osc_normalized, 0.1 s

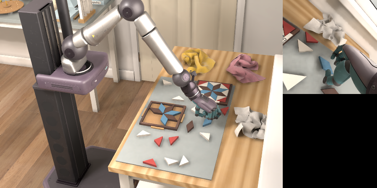R 664 2 31, 0 0 -100, 100 -2 0, 22, tips 16 21 107, 16 72 108, 6 43 74, -10 40 66, -22 39 60. Base. Camera 891 -1338 1123, -30 76 -57, 94 32 -7

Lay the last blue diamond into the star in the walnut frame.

[0.000, 0.000, 0.000, 0.000, 0.000, 0.000, 0.55, 0.000, 0.000, 0.000, 0.000, 0.000, 0.000, 0.000, 0.000, 0.000, 0.000, 0.000, 0.000, 0.000, 0.000, 0.000, 0.000, 0.000, 0.000]
